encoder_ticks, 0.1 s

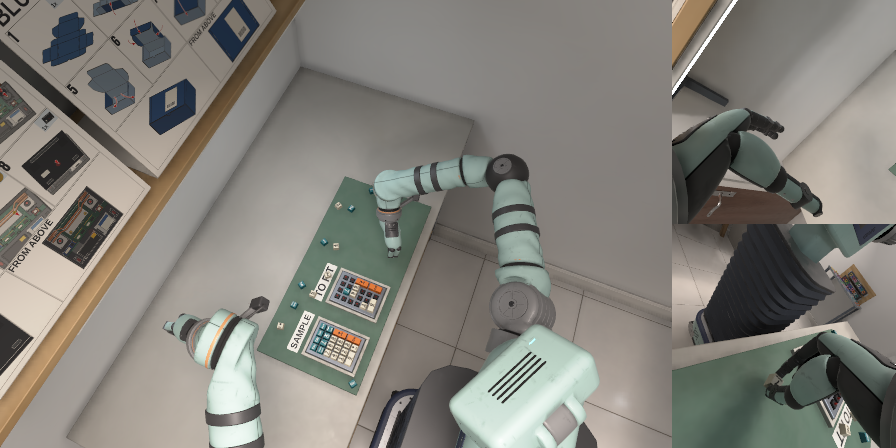R joints 61 90 -80 94 159 -86 -90, 367 -392 896, 0 0 -100, -45 89 0, 4, tips 13 27 104, 13 52 105, 5 36 61. L joints 121 45 -69 71 120 -111 89, 567 70 1302, 0 0 -100, -100 0 0, 81, tips 13 10 103, 18 -89 104, 3 -90 105. Torso joints 262. Base. Camera 262 160 2113, 20 -41 -89, -92 -40 -3
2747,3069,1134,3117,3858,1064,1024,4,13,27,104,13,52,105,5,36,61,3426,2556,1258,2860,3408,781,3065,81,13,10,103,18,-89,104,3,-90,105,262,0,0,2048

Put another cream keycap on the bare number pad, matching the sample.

2793,3032,1144,3132,3856,988,1058,0,14,32,104,14,48,105,5,36,59,3425,2556,1258,2858,3407,782,3063,81,13,10,103,18,-89,104,3,-90,105,262,0,0,2048
